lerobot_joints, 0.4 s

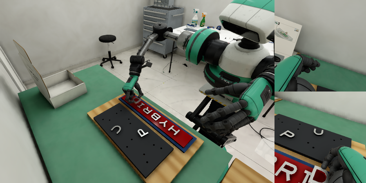R joints 20 94 -21 122 96 -36 28, 458 -260 57, -7 43 -90, 99 14 -1, 21, tips 17 22 107, 17 70 108, 6 45 63, -10 42 56, -22 42 51. L joints 73 53 -33 138 -126 89 -63, 471 92 305, 40 -71 -58, -86 -51 3, 96, tips 15 12 123, 21 -106 124, 4 -106 125, -13 -107 122, -28 -104 102. Torso joints 218. Camera 786 207 573, -46 -64 -62, -81 59 -1
{"right_j1.pos": 19.9, "right_j2.pos": 94.4, "right_j3.pos": -21.2, "right_j4.pos": 122.4, "right_j5.pos": 96.0, "right_j6.pos": -36.0, "right_j7.pos": 27.6, "right_grip.pos": 21, "right_thumb_x.pos": 16.7, "right_thumb_y.pos": 21.8, "right_thumb_z.pos": 107.1, "right_index_x.pos": 16.9, "right_index_y.pos": 69.8, "right_index_z.pos": 107.8, "right_middle_x.pos": 6.3, "right_middle_y.pos": 44.9, "right_middle_z.pos": 63.0, "right_ring_x.pos": -9.9, "right_ring_y.pos": 42.2, "right_ring_z.pos": 56.0, "right_little_x.pos": -21.7, "right_little_y.pos": 41.7, "right_little_z.pos": 50.9, "left_j1.pos": 73.3, "left_j2.pos": 52.5, "left_j3.pos": -33.3, "left_j4.pos": 137.6, "left_j5.pos": -125.7, "left_j6.pos": 88.6, "left_j7.pos": -63.4, "left_grip.pos": 100, "left_thumb_x.pos": 15.0, "left_thumb_y.pos": 12.0, "left_thumb_z.pos": 123.1, "left_index_x.pos": 21.1, "left_index_y.pos": -105.6, "left_index_z.pos": 124.2, "left_middle_x.pos": 4.0, "left_middle_y.pos": -106.2, "left_middle_z.pos": 125.3, "left_ring_x.pos": -12.6, "left_ring_y.pos": -106.9, "left_ring_z.pos": 121.5, "left_little_x.pos": -28.1, "left_little_y.pos": -104.4, "left_little_z.pos": 102.2, "t1.pos": 217.6}

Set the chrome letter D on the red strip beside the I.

{"right_j1.pos": 20.5, "right_j2.pos": 101.0, "right_j3.pos": -27.0, "right_j4.pos": 121.9, "right_j5.pos": 103.9, "right_j6.pos": -28.7, "right_j7.pos": 21.7, "right_grip.pos": 6, "right_thumb_x.pos": 17.4, "right_thumb_y.pos": 31.4, "right_thumb_z.pos": 103.5, "right_index_x.pos": 19.0, "right_index_y.pos": 59.8, "right_index_z.pos": 103.9, "right_middle_x.pos": 6.3, "right_middle_y.pos": 45.0, "right_middle_z.pos": 63.0, "right_ring_x.pos": -10.4, "right_ring_y.pos": 41.7, "right_ring_z.pos": 56.6, "right_little_x.pos": -21.1, "right_little_y.pos": 40.9, "right_little_z.pos": 51.6, "left_j1.pos": 73.3, "left_j2.pos": 52.6, "left_j3.pos": -33.3, "left_j4.pos": 137.6, "left_j5.pos": -125.7, "left_j6.pos": 88.7, "left_j7.pos": -63.4, "left_grip.pos": 100, "left_thumb_x.pos": 15.0, "left_thumb_y.pos": 12.0, "left_thumb_z.pos": 123.1, "left_index_x.pos": 21.1, "left_index_y.pos": -105.6, "left_index_z.pos": 124.2, "left_middle_x.pos": 4.0, "left_middle_y.pos": -106.2, "left_middle_z.pos": 125.3, "left_ring_x.pos": -12.6, "left_ring_y.pos": -106.9, "left_ring_z.pos": 121.5, "left_little_x.pos": -28.1, "left_little_y.pos": -104.4, "left_little_z.pos": 102.2, "t1.pos": 217.5}
